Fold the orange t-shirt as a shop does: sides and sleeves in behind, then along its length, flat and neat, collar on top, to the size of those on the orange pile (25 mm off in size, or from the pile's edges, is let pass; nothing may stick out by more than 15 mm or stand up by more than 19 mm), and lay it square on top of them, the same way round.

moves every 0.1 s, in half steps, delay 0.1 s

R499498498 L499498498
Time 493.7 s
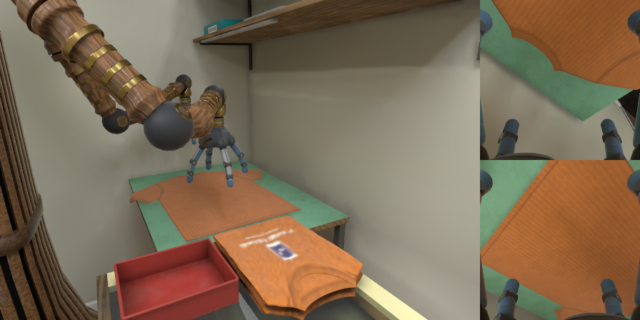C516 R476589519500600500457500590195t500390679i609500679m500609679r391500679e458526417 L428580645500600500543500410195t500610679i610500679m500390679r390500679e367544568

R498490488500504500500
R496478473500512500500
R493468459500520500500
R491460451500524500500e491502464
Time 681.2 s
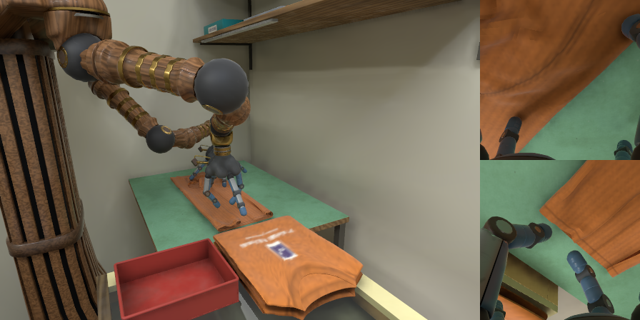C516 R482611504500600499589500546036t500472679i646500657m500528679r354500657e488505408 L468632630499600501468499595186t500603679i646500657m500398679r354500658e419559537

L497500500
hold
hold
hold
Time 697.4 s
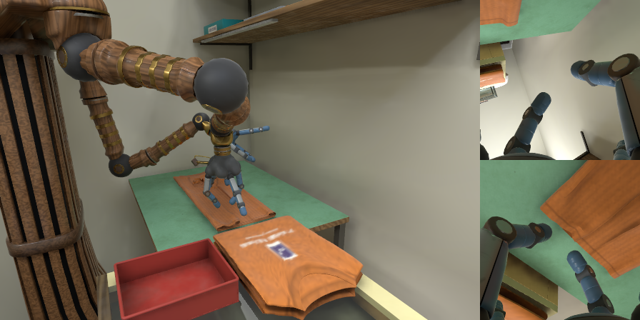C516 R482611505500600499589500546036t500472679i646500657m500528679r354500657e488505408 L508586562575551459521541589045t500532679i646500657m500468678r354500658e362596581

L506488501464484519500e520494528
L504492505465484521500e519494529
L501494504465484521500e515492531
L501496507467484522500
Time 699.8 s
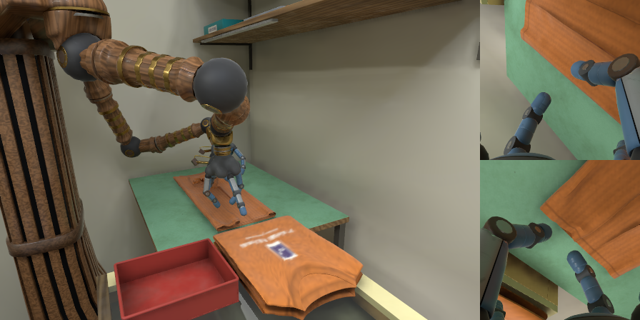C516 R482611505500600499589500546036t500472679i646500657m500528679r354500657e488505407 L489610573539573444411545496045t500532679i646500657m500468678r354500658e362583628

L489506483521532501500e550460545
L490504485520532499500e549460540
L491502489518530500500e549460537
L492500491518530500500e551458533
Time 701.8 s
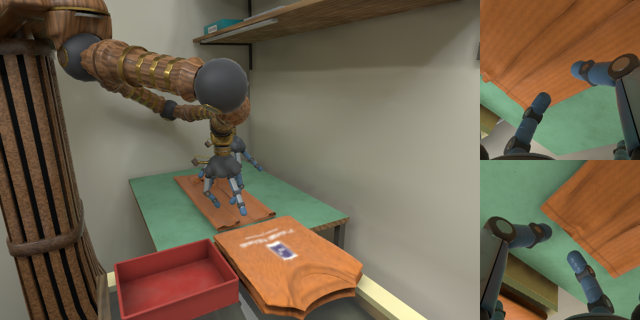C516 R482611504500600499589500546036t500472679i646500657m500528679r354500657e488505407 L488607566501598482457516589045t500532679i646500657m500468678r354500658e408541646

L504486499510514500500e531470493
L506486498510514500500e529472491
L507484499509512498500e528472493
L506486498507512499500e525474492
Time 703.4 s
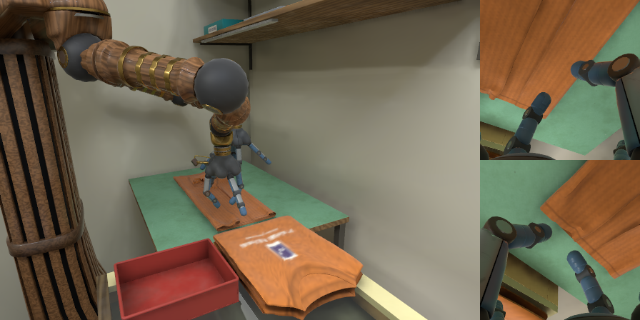C516 R482611504500600499589500546036t500472679i646500657m500528679r354500657e488505407 L493599565500600500482500598045t500532679i646500657m500468678r354500658e422524642

hold
hold
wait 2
R497500500500494500500t500496500m500504500 L505502493502502499500
R496500501500486500500 L513506484
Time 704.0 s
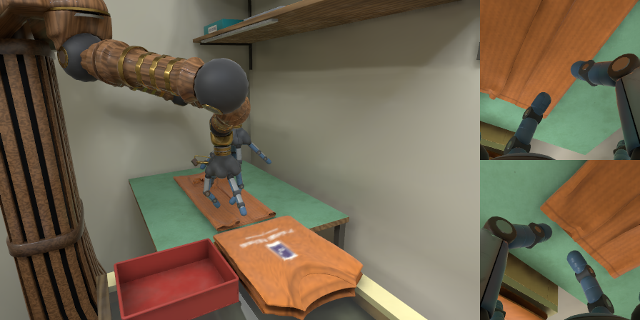C516 R482611504500600499588500547036t500472679i646500657m500528679r354500657e488505407 L493599565500600500482500598045t500532679i646500657m500468678r354500658e423524641

R496500501500480500500t500496500m500504500 L518508480
R494500502500478500500 L519508479
R494502502500478500500 L521510478
R494502502500476500500 L522510477
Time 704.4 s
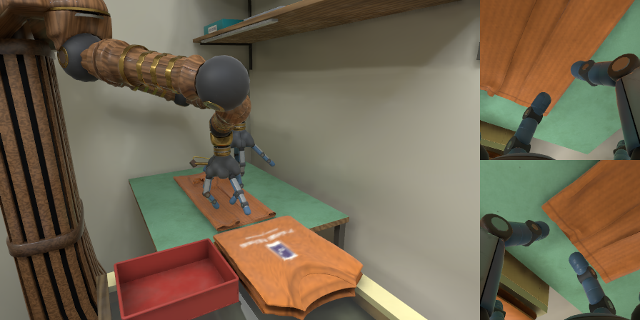C516 R482612505500600500580500559045t500468679i646500657m500532679r354500657e490503409 L497601560500600500482499598045t500532679i646500657m500468678r354500658e427525636

R494504502500474500500e510486512 L524512475
R493504504502472499500 L524514475
R494504505502472499500 L524514475
R493506504500472500500 L524514472e520498465
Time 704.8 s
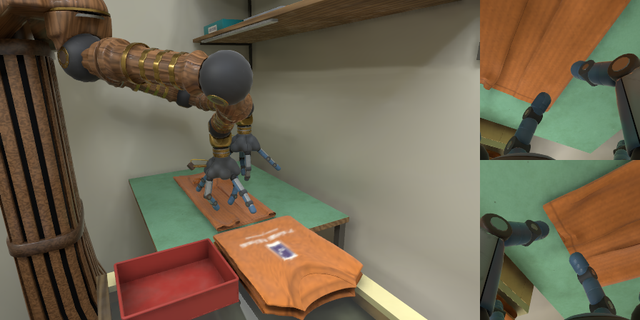C516 R481613505500600500567500575045t500468679i646500657m500532679r354500657e491500411 L503604554499600500482499598045t500532679i646500657m500468678r354500658e432526628

R493508504500472500500 L524516470
R493506504500470500500 L526518471
R493506504500470500500 L526518471
R491508505500470500500 L526518471
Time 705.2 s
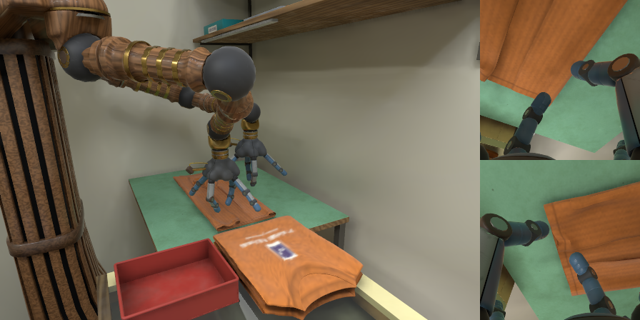C516 R480615506500600500548500588045t500468679i646500657m500532679r354500657e493498413 L509608548499600501482499598045t500532679i646500657m500468678r354500658e436526619

R491510505500470500500e512488521 L526518468
R491508505500470500500 L526520468
R491508505500470500500 L526520468
R491508505500470500500 L526520468
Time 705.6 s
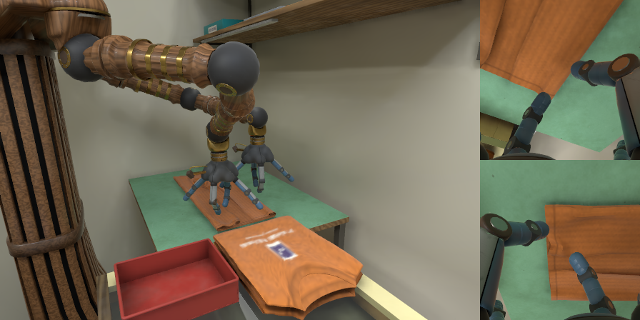C516 R478617507500600500524500597045t500468679i646500657m500532679r354500657e495496418 L517614540499600500482499598045t500532679i646500657m500468678r354500658e440527609

R489508506500472500500 L523520471
R489510506500474500500 L518522475e513500456
R489512506500474500500 L513522479
R491512505500476500500 L510522484
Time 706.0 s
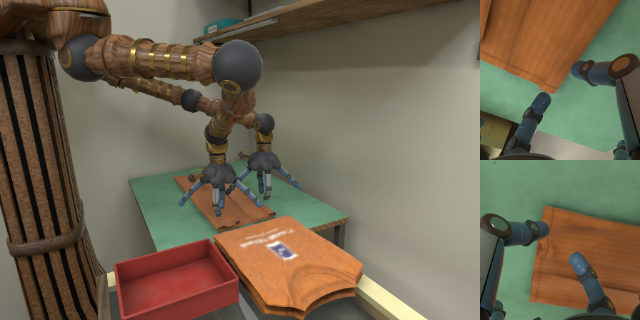C516 R477620508500600500505500600045t500468679i646500657m500532679r354500657e497495421 L521618535499600501482499598045t500532679i646500657m500468678r354500658e443528600

R493514504500478500500 L504524489
R494516502500478500500 L502524493
R497524503500480500500e507506521 L501526494500500497500
R497528503500484500500e507508518 L499524496
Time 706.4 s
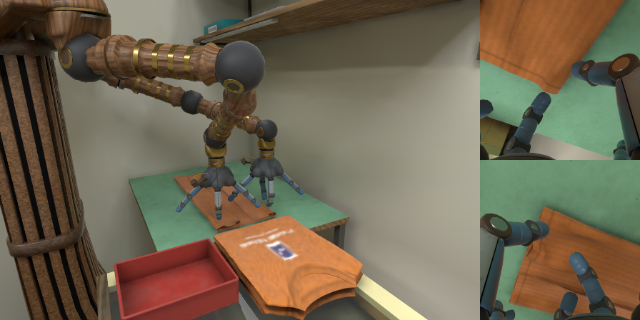C516 R476623508500600500488500599045t500468679i646500657m500532679r354500657e498496425 L523624532500600500482499598045t500532679i646500657m500468678r354500658e443530595

R496518501 L497514500
hold
R497498500
L497498500
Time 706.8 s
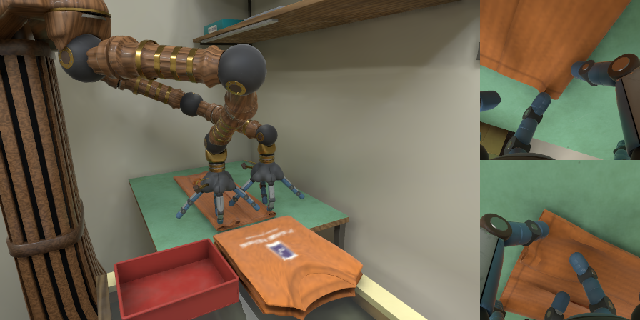C516 R476627508499600500483500598045t500468679i646500657m500532679r354500657e499497426 L523627532500600501482499598045t500532679i646500657m500468678r354500658e443531595

L497498500
hold
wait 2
L496496501
hold
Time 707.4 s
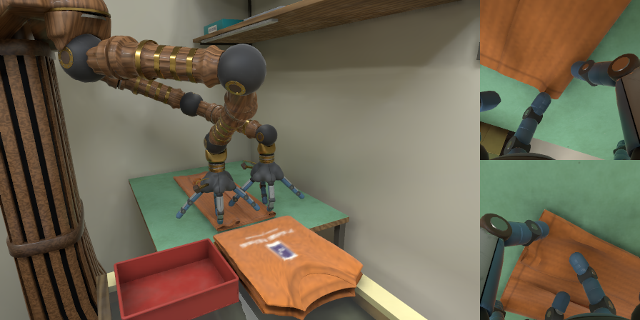C516 R476627508499600500483500599045t500468679i646500657m500532679r354500657e499497426 L523627532500600501482499598045t500532679i646500657m500468678r354500658e443531595

hold
hold
R498504504 L494502499
R499510506 L492508499
R499512506 L490512500
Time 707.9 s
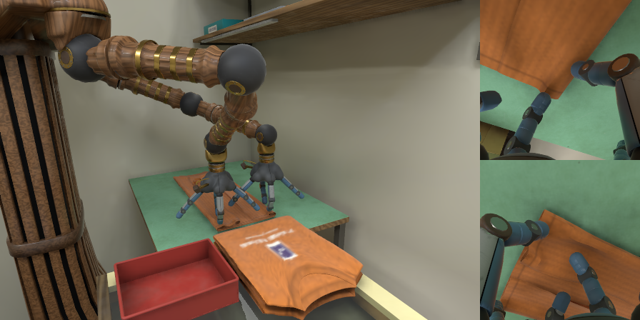C516 R476628509499600500483500599045t500468679i646500657m500532679r354500657e499498427 L522627531500600501482499598045t500532679i646500657m500468678r354500658e442532595

R498514504 L492514499
R497514503 L494514499
R498514501 L496514501
R498514501 L496514501
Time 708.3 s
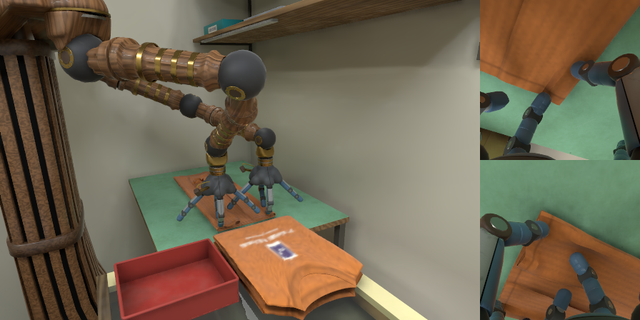C516 R476631509499600500483500599045t500468679i646500657m500532679r354500657e499501427 L522631531500600501482499598044t500532679i646500657m500468678r354500658e442534594

R497512500 L496512501
R497506500
L497502503m500499501
hold
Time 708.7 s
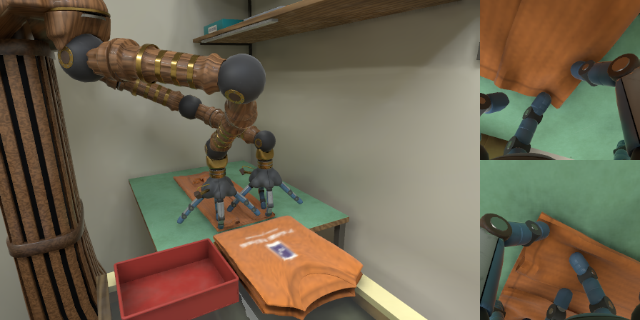C516 R476633509500600500483500598044t500468678i646500657m500532679r354500657e499502428 L521633531501600500482500598044t500532679i646500657m500469678r354500658e441534593

Rt500499501 Lm500498501
Rt500501501m500497500 Lt500497500m500501501
Rt500504501m500495500 Lt500495500m500503501
R497504503 Lt500495500m500504501
Rt500505500m500495500 Lt500495500m500504500
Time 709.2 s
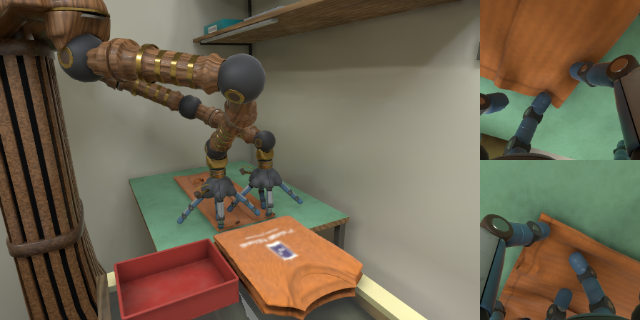C516 R476633509500600500483500598037t500472679i646500657m500529679r354500657e499502428 L521633531501600500482500598037t500528679i646500657m500471679r354500658e441534594

Rt500505500m500495500 Lt500495500m500505500
Rt500504500m500495500 Lt500495500m500504500
Rt500504501m500495500 Lt500495500m500504501
Rt500504501m500494500 Lt500494500m500504501
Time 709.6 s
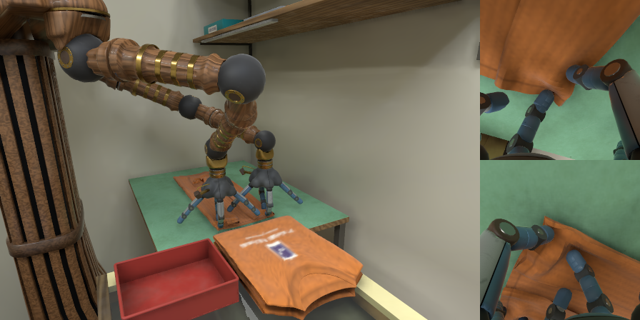C516 R476633510500600500483500598028t500477678i646500657m500525679r354500657e499502428 L521633531501600500482500598028t500523679i646500657m500476678r354500658e441534594

Rt500504501m500494500 Lt500494500m500504501
Rt500505500m500494500 Lt500494499m500505500
Rt500505500m500494499 Lt500494499m500505500
Rt500505500m500493499 Lt500494499m500505500
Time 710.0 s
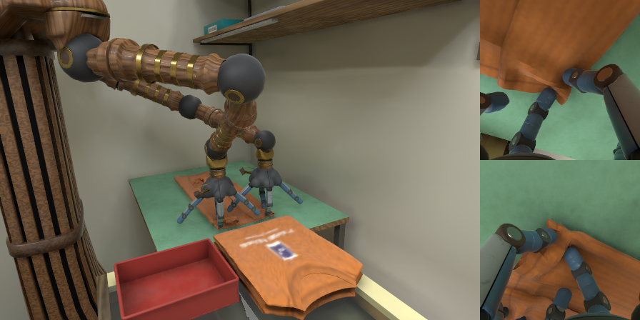C516 R476633510500600500483500598017t500483679i646500657m500520680r354500657e499502428 L521632531501600500482500598016t500517679i646500657m500481679r354500658e441534593

Rt500505500m500493499 Lt500494500m500505500
Rt500499500 Lt500494500m500499500
Rt500501500m500497499 Lt500493499m500499499
Rt500507496i497500503m500489494r503500503 Lt500493496i498500502m500510496r501500501
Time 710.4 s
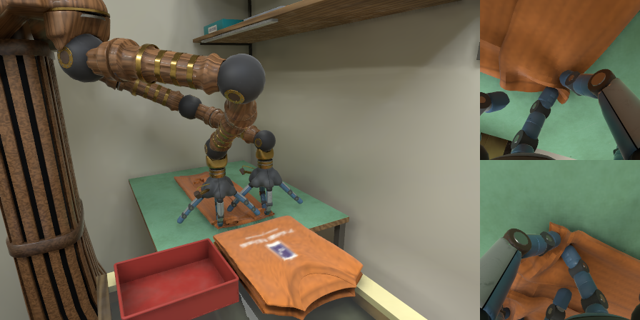C516 R476633510500600500483500598008t500487679i646500657m500515679r354500657e499502428 L521632531501600500482500598010t500511680i646500657m500482679r354500658e441534594

Rt500513493i493500506m500482489r507500506 Lt500489492i493500506m500519491r505500504
Rt500515491i492500506m500478486r508500506 Lt500486489i492500506m500525486r509500507
Ri492500506r508500506 Lt500486491i492500506r508500506
R498502501i492500506r508500506 L496500501i492500506r508500506
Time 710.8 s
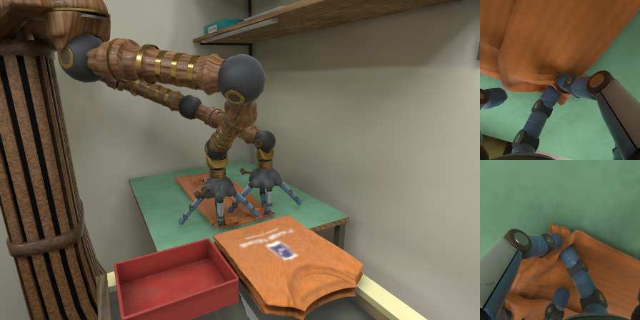C516 R476633510499600500483500598002t500491677i638500664m500512678r362500663e499502428 L521633532500600501482499598002t500510678i639500663m499488677r361500663e441534593

R497502503i492500505r508500505 L495500504i492500505r508500506
R497502503i492500505r508500505 Li492500505r508500505
R497502505i492500505r508500505 L497502505i492500505r508500505
Ri492500505r508500505 Li492500505r508500505
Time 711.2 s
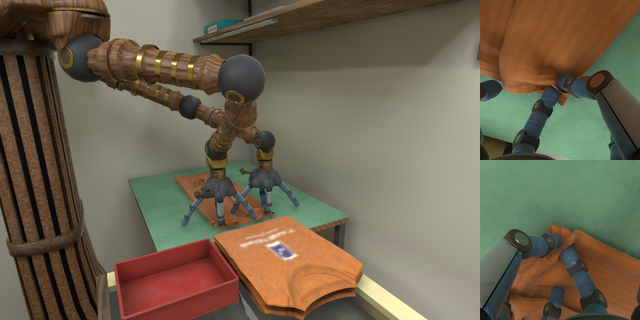C516 R476633510499600500483500598002t500491677i629500670m500512678r371500670e499503428 L521633532501600501482499598002t500510678i630500669m499488677r371500670e441535594

R497502505i491500505r509500505 L495500507i492500504r508500505
R497502505i491500504r509500504 L495500507i492500504r508500504
R497502505i493500503r507500503 L495502507i493500504r505500502
R497502505 L497500505i495500503r503500501
